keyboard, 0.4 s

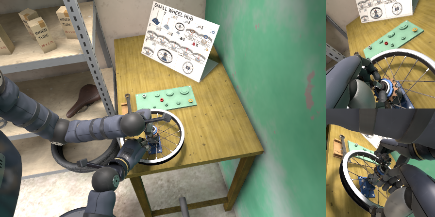R -148 782 434, 13 94 32, 36 -34 87, 40, tips 15 20 124, 21 75 125, 4 74 126, -12 75 122, -27 77 109. L -96 788 544, 14 99 3, 9 2 -100, 12, tips 18 -28 107, 18 -66 108, 6 -43 74, -10 -40 66, -22 -39 60. Base. Camera 897, -5 77 63, 100 6 0

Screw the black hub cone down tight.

L> x5 thumb 0 -4 0 index 0 4 0
